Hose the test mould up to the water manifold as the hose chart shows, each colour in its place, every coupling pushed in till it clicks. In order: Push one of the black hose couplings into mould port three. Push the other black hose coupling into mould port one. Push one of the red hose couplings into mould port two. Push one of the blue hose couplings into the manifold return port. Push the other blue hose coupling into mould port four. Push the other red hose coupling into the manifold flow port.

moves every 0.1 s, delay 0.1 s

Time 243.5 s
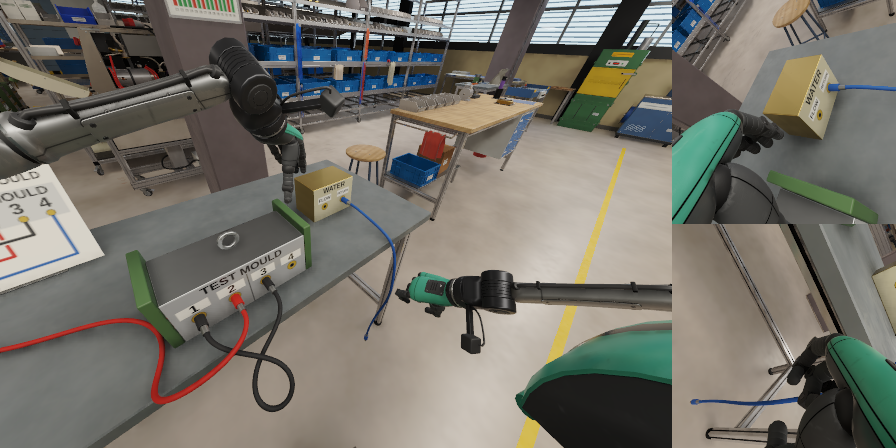C539 R561636335518594529413501548022t517521606i517573608m506543574r490540566l478539559e624535269 L480556352505600503494504400096t515512623i521394624m504394626r487394622l472396602e415527269

R490524507515500491500 L459488465500493495500
R490527508516501491500 L452493460500493495500
R489529509517501490500 L446497456500493494500
R488531509518501490500 L443499454499492494500
R488531509518501490500 L443499453499492494500
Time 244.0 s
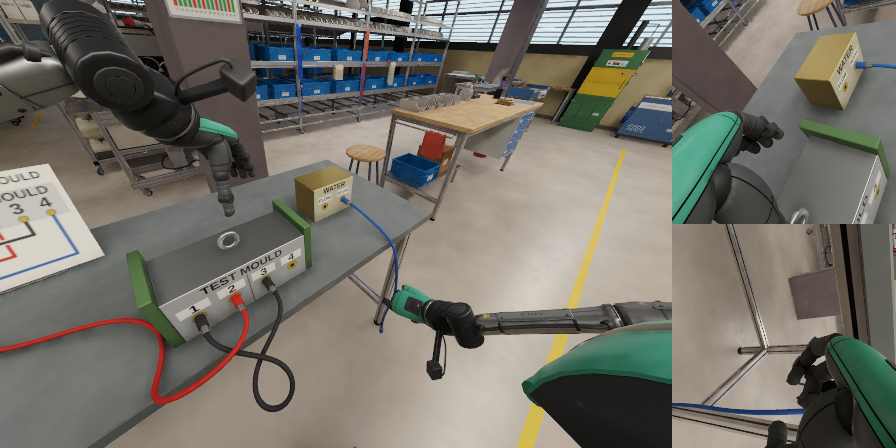C539 R556649341532578554413501550022t517521606i517573608m506543574r490540566l478539559e618551280 L456552332514599506508505400096t515512623i521394624m504394626r487394622l472395602e391531248

R489532509518501490500 L444499453500492494500e465507434
R490532509518501489500 L444500453500492494500
R490532509518501489500 L444499453499492494500
R491532509518500489500 L444499453499492494500
R494532510518498490500e466540507 L444499453499492494500
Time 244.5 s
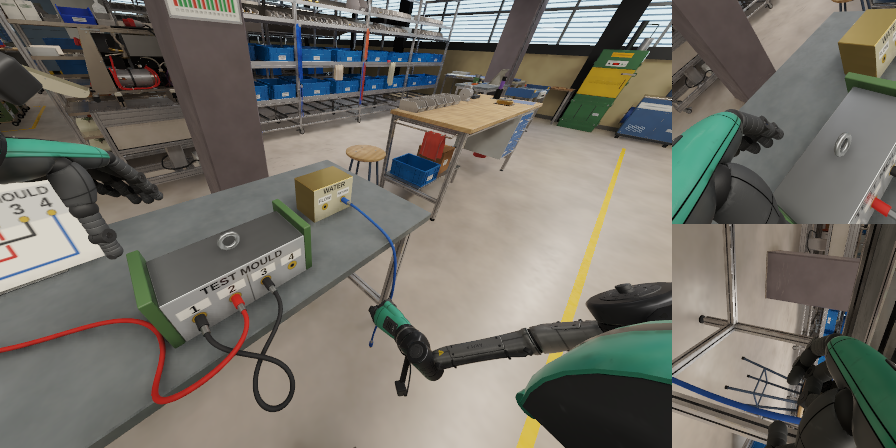C538 R551662347543554572414500551022t517521606i517573608m506543574r490540566l478539559e607568287 L431552310522597509521504402096t515512623i521394624m504394626r487394622l472395602e379535219

R497532511517497490500 L444499453500492494500
R499531513517496490500 L444499453500492493500
R500531512517496490500 L444499453500491493500
R501531512517495490500 L445499454500491494500e523502440
R501528511515496491500 L449499458500493495500e523503453
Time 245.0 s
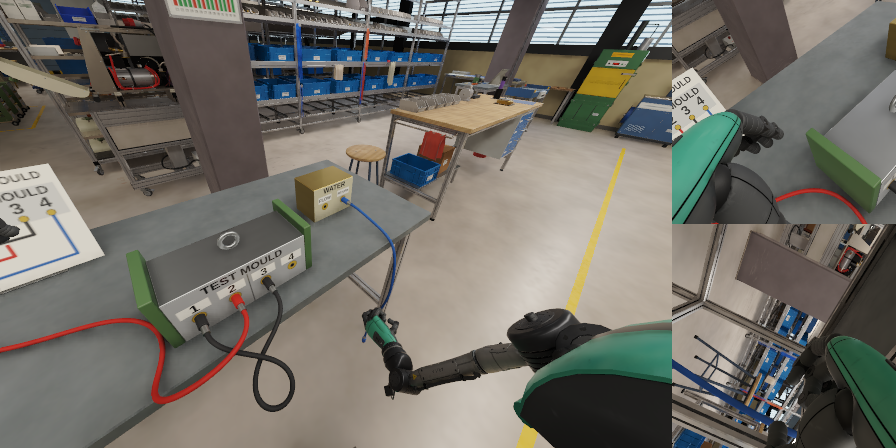C538 R549678354543517588410499544022t517521606i517573608m506543574r490540566l478539559e584592287 L400551284532594515538502407096t515512623i521394624m504394626r487394622l472395602e386535174

R502521509511497493500 L461499468500495496500
R502514505507498495500 L475500479499496497500
R502507502 L489500491
hold
L501500500
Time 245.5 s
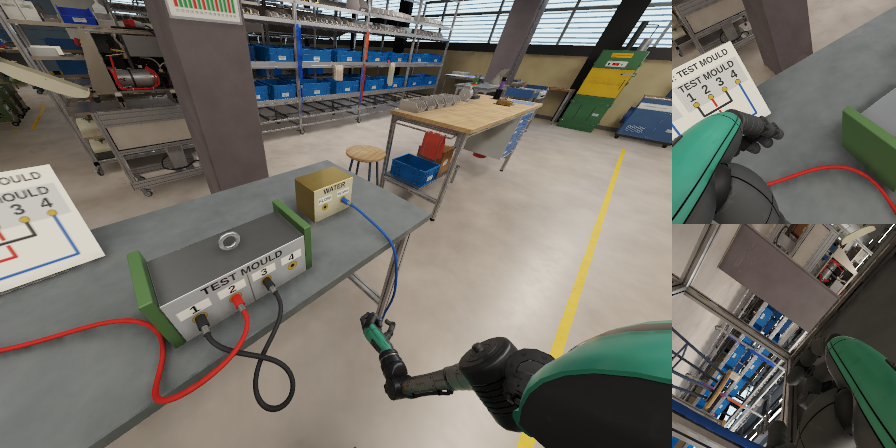C538 R549683357541503591409501541022t517521606i517573608m506543574r490540566l478539559e571600282 L389551274536592517543500410096t515512623i521394624m504394626r487394622l472395602e391536164

hold
hold
hold
R501501500
hold
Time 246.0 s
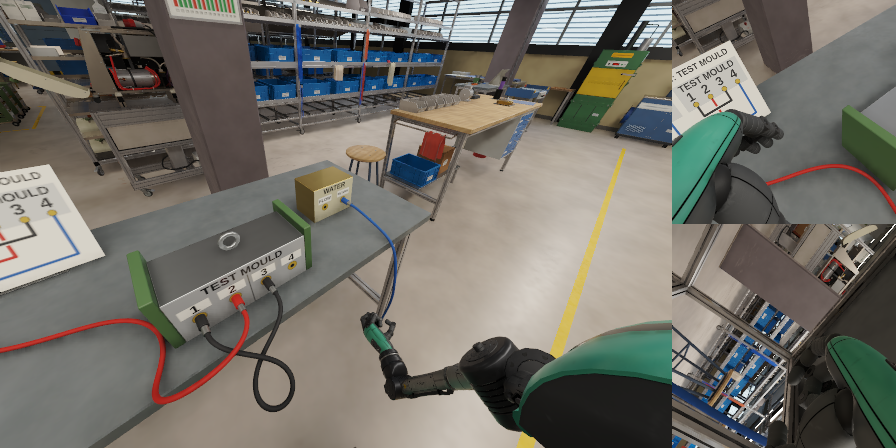C538 R549683357541503591409501541022t517521606i517573608m506543574r490540566l478539559e571600282 L389551274535592517543500410096t515512623i521394624m504394626r487394622l472395602e392536164

hold
hold
hold
hold
hold
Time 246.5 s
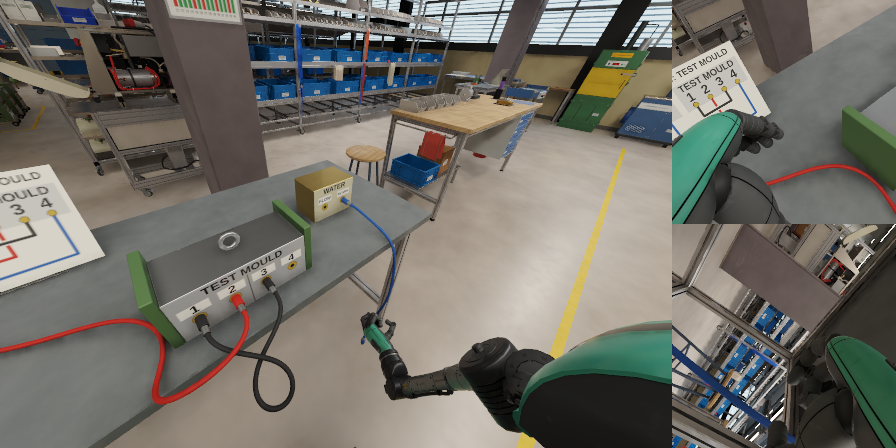C538 R549684357541503591409501541022t517521606i517573608m506543574r490540566l478539559e571600282 L389551274535592517543500410096t515512623i521394624m504394626r487394622l472395602e391536164

hold
hold
hold
hold
hold
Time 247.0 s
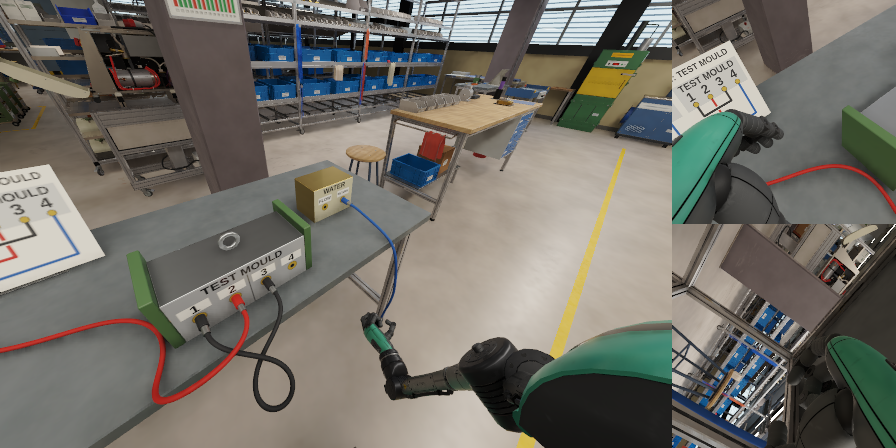C538 R549684357541503591409501541022t517521606i517573608m506543574r490540566l478539559e571600282 L389551274535592517543500410096t515512623i521394624m504394626r487394622l472395602e391536164

hold
hold
hold
hold
hold
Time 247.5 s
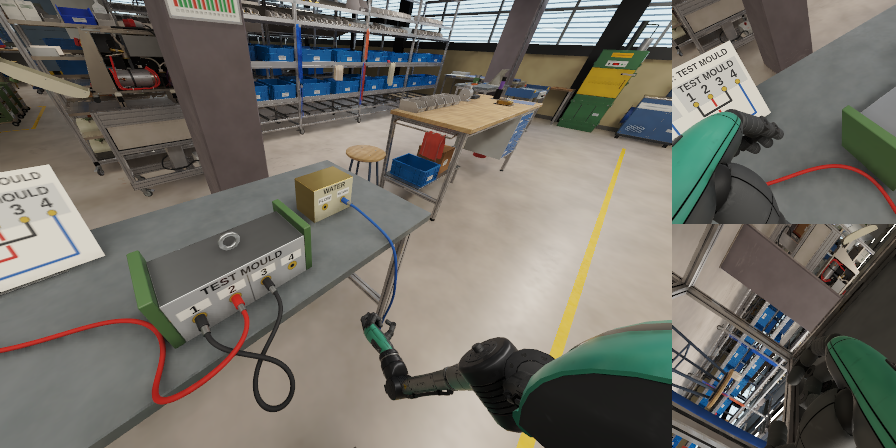C538 R549684357541503591409501541022t517521606i517573608m506543574r490540566l478539559e571600282 L389551274535592517543500410096t515512623i521394624m504394626r487394622l472395602e391536164

hold
hold
hold
hold
hold
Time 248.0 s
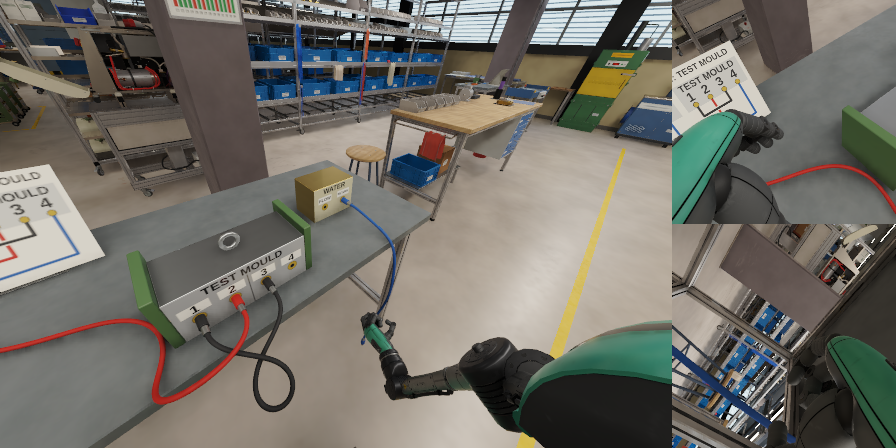C538 R549684357541503591409501541022t517521606i517573608m506543574r490540566l478539559e571600282 L389551274535592517543500410096t515512623i521394624m504394626r487394622l472395602e391536164

hold
hold
hold
hold
hold
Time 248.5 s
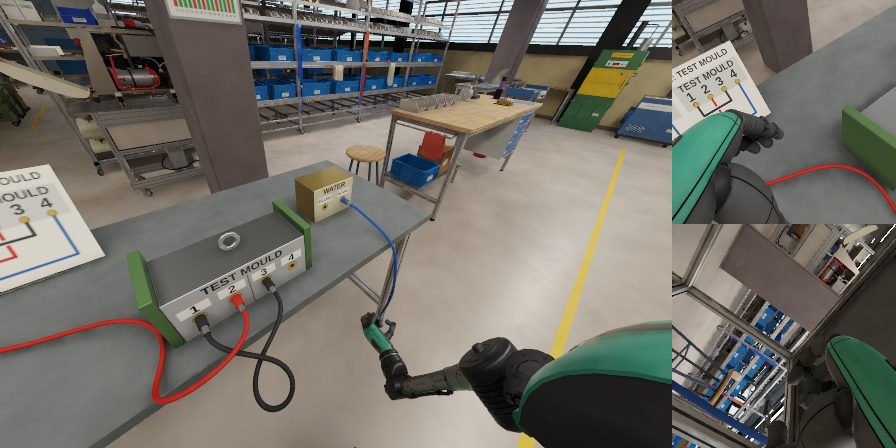C538 R549684357541503591409501541022t517521606i517573608m506543574r490540566l478539559e571600282 L389551274535592517543500410096t515512623i521394624m504394626r487394622l472395602e391536164

hold
hold
hold
hold
hold
